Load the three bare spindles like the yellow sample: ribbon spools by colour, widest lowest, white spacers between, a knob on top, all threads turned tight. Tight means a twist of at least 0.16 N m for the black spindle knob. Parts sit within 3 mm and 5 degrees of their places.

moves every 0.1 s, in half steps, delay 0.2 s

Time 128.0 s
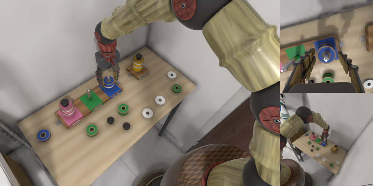C555 R481674389500600500584500554068e533533329

R601466492
R612486512
R614502532
R612504544501500498500
R612508549
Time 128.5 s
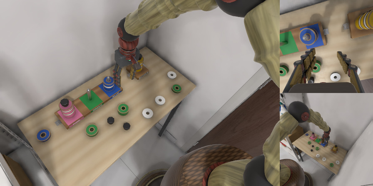C555 R505667389499600500584501554065e547524327

R610504552
R610504554
R606504557
R606506557
R606508557
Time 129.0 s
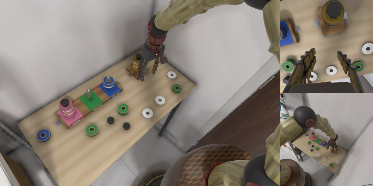C555 R532670403499600500584501554065e561525334

R607512555
R605516554
R599526550
R587534540
R560538527
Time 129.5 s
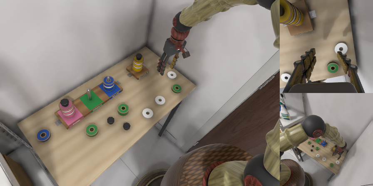C555 R559674417499600500584501554065e573530343

R533534514
R512520503
hold
hold
R499496497
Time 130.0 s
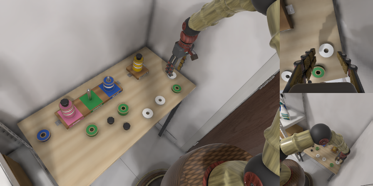C555 R568682422500600500584500554065e577536348

hold
hold
R498496499
R496496498
hold
R499498497
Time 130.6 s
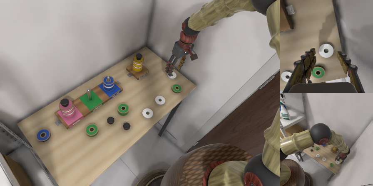C555 R567681422500600500584500554065e577536348

hold
hold
R501506498
R501516498
R501528498
R501534498
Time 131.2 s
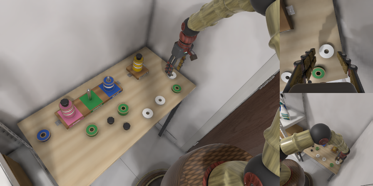C555 R567683422500600500584500554065e577537349

R501532498
R501522498
R501510498
hold
hold
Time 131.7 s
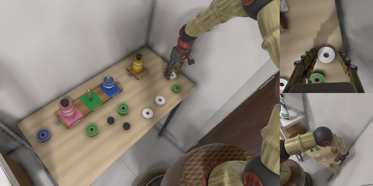C555 R567691422500600500584500554065e577542352

R499496497500500500474
hold
hold
R500496500
hold
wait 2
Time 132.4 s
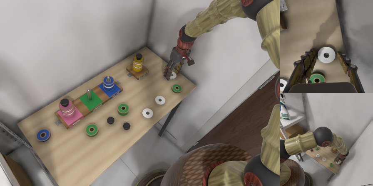C555 R567691422500600500584500554062e577542352

hold
hold
hold
hold
hold
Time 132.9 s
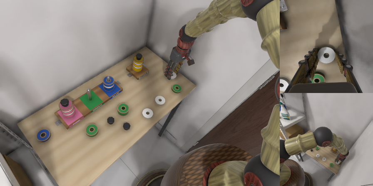C555 R567691422500600500584500554050e577542352

R493482495
R484466491
R459448483
R435444473
R413444468
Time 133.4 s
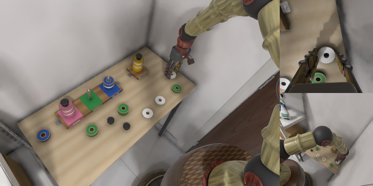C555 R565687421500600500584500554050e575538349

R402450464
R399456462
R396458463
R397462462
R397464462
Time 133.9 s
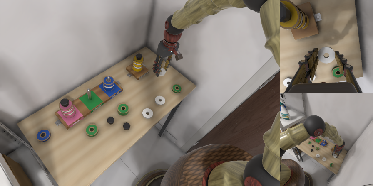C555 R542674413501600500584499554050e563530340

R397466462
R396466463
R396468463
R397470462
R397474462
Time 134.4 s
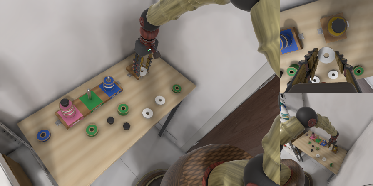C555 R515666403501600500584499554050e551526332

R396476463
R400484465
R408494466
R431502473
R456502482
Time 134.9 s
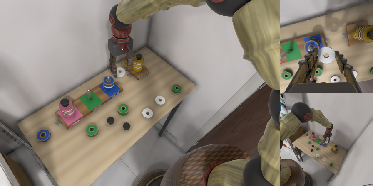C555 R488661394501600500584499554050e538528327

R480500490
hold
hold
hold
hold
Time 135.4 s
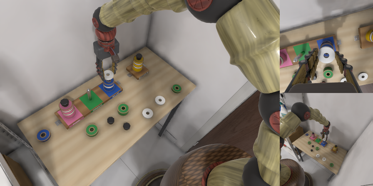C555 R479662391500600500584500554050e535529326

hold
R504496500
hold
hold
hold
R503504499
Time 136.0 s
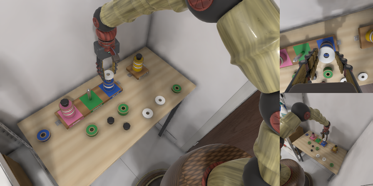C555 R479662391500600500584500554050e535529326

R503512499
R503518499
R503518499
R503520499
R503520499
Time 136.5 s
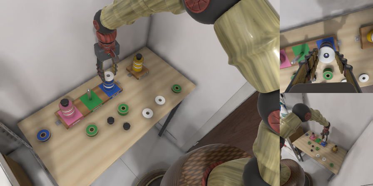C555 R479666391500600500584500554050e534531328

R503520499
R503520499500500500515
R503512497
hold
hold
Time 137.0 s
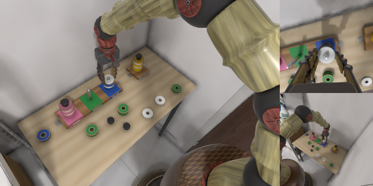C555 R479672391500600500584500554050e533534329

hold
hold
hold
hold
hold
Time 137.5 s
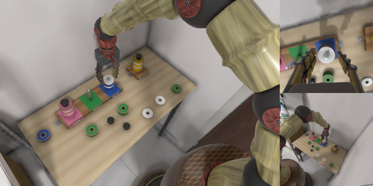C555 R479672391500600500584500554065e533534329

hold
R502486490
R499474476502500501503
R486458455
R470452436500500500500
R454450423
R446458417
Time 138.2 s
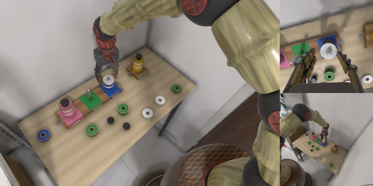C555 R477666385500600501584500554067e533528323

R439464416
R438470416
R433476416
R431482415
R431492417
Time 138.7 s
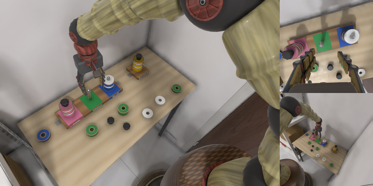C555 R462657364500600501584500554068e528523310

R427498420
R426508424
R423514425
R426528428
R425536434
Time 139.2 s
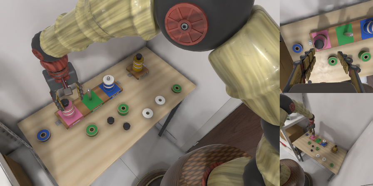C555 R443658343500600500584499553068e518527302

R427548441
R429558447
R438566457
R448566468
R466554482
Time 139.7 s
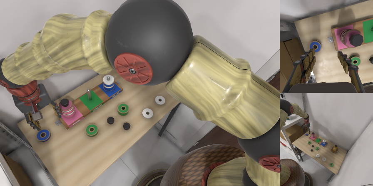C555 R423670327501600500584499554068e503541297

R482536492
R494516498
hold
hold
hold
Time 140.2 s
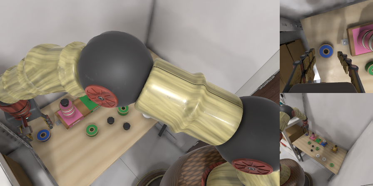C555 R416681324500600500584500554068e498548296

R502506501
R503516499
R503530499
R501534498
R503532497
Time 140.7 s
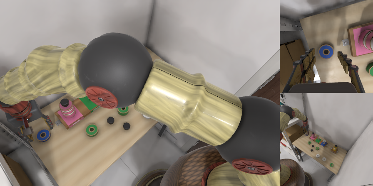C555 R416684324500600500584500554068e497551297

R501520498
R503508499
R503500499
hold
R503496499500500500474
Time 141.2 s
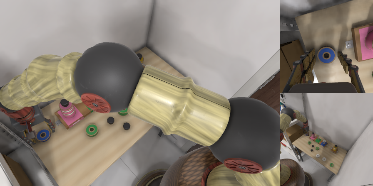C555 R416690323500600500584500554068e495554297

R503496499
hold
hold
hold
hold
hold
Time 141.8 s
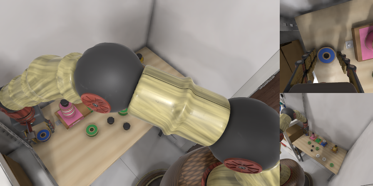C555 R416690323500600500584500554054e495554297

hold
hold
hold
hold
hold
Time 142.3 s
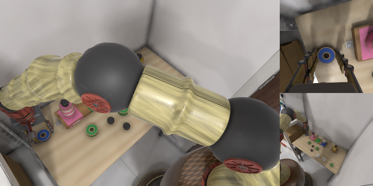C555 R416690323500600500584500554053e495554297

R506480500
R509460504
R517430511
R529410519
R540396528
R547396533
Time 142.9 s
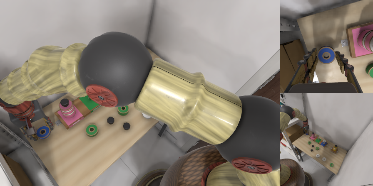C555 R419679326499600500584501554053e500545297

R554402542
R561410551
R569428563
R575446570
R580474579
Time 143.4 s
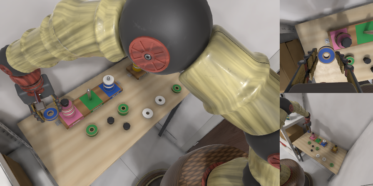C555 R433656338499600500584501554053e515529300

R579494585
R579514587
R576518588
R577520586
R577516586
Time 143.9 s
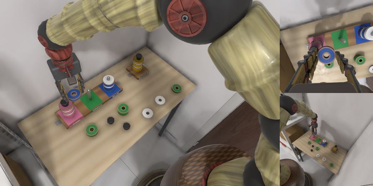C555 R452655359500600499584501554053e524526310

R579512587
R579510587
R575510581
R569512574
R553510555
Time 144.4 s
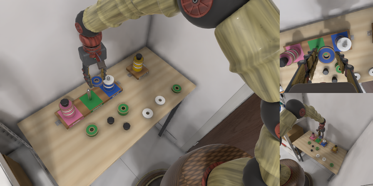C555 R471660382500600499584501554053e532527322

R537508537
R519500517
R509496504502500501500
R503494499
hold
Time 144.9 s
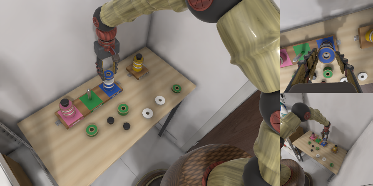C555 R479662391500600500584500554053e535529326

R503498499
R503506499
R503514499
R503520499
R503520499
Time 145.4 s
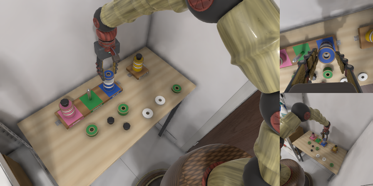C555 R479664391500600500584500554053e535530327

R503520499
R503518499500500500514
R503510499
hold
hold
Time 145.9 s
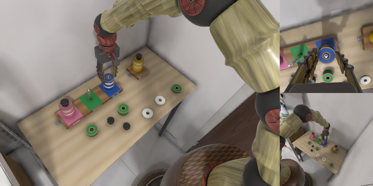C555 R479669391500600500584500554053e534533329

hold
hold
hold
hold
hold
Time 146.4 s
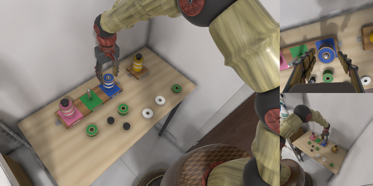C555 R479669391500600500584500554068e534533329

hold
R511496485
R519494469500496500480
R533494442500482500500
R540496424500466500500
R548502405500454500500
R548504399500446500500
R549508397498440499500
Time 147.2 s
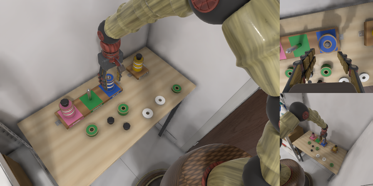C555 R486669379500600500575500566063e538525320

R548510399498438499500
R550514400498438499500
R551518402498438499500
R546526409498440499500
R539534421497442501500
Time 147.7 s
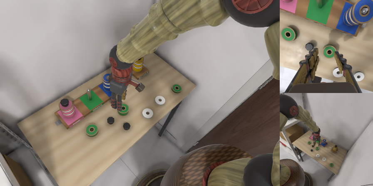C555 R498672353500600501531499595048e543517308

R527536446497448501500
R516532472500456500500
R508518490500474500500
hold
hold
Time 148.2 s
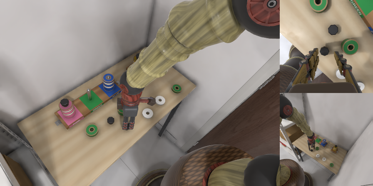C555 R505681338500600501485499599048e542519306

R503494499500500500500
hold
R501500498
R498512495
R497524492
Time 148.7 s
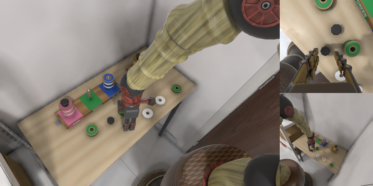C555 R505681338500600500484500599048e542519306

R499532493
R500532496
R501520498
hold
hold
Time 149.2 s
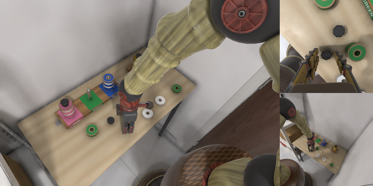C555 R504688337500600500484500599048e538524308

R504496500500500500472
R503496499
hold
hold
hold
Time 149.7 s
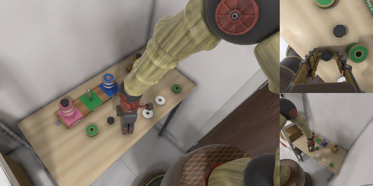C555 R504689337500600500484500599045e538524308

hold
hold
hold
hold
hold
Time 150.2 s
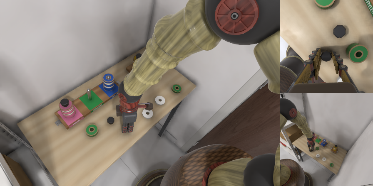C555 R504689337500600500484500599032e538524308

R501484503
R498470510499496502500
R488452528499480502500
R482442544500460500500
R471436566500444500500
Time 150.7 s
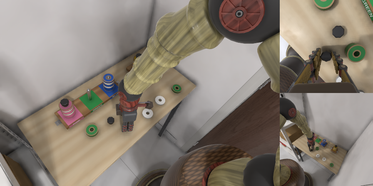C555 R504685339500600500481500598032e540521308

R467438575500436500500
R464442582500430500500
R464446582502426501500
R463450584502424501500
R461452583502422501500
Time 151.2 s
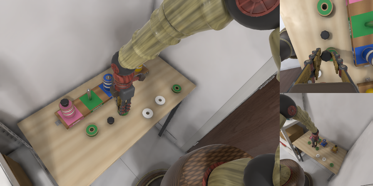C555 R495671356500600499434501575032e542519311

R460454585502424501500
R460460585501424503500
R463474584501428503500
R466488577501432503500
R475500559502438501500
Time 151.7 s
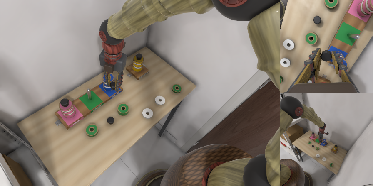C555 R485660378500600499402500518032e539523320

R485502537502448501500
R494500515502468501500
hold
R503496499
hold
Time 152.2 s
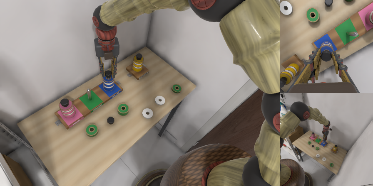C555 R479660390500600500403500475032e536528325

hold
hold
R503502497
R503506497
R503510497
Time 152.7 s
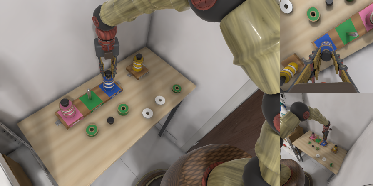C555 R479661390500600500403500475032e536528325

R503508499
R503504499
R503502497499506502500
R502498496500546500500
R501498498500590500500
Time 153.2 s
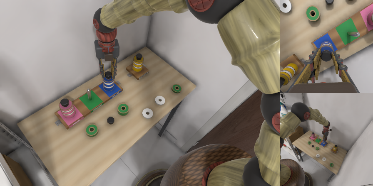C555 R480663390500600500403500476032e535529326

R501498498499614502500
R501498498500618500500
R501498498500618500500
R500498500500620500500
R500498500500620500500
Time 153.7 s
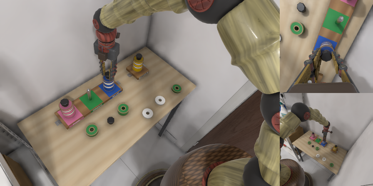C555 R479663390500600500416500554032e535529326

R502498501500618500500
R502498501500618500500
R502498501500620500500
R502498501500620500500
R502498501500618500500
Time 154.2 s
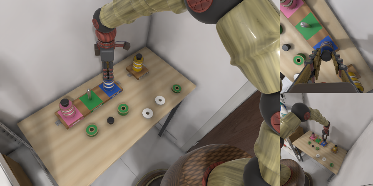C555 R479663391500600500505500600032e535530327

R504498500500618500500
R504498500500620500500
R504498500500620500500
R504498500500618500500
R505498498500618500500
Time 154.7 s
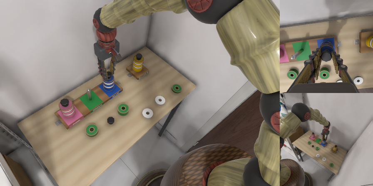C555 R479663391500600500589500545032e535530327

R505498498500620500500
R505498498498620499500
R505498498498620499500
R504498495500618500500
R504498495500618500500
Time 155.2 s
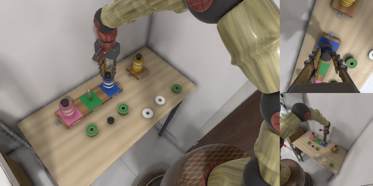C555 R480663391500600500584500446032e535529327

R504498495498618499500
R504498495498612499500
R503498497498574499500
R503498497
hold
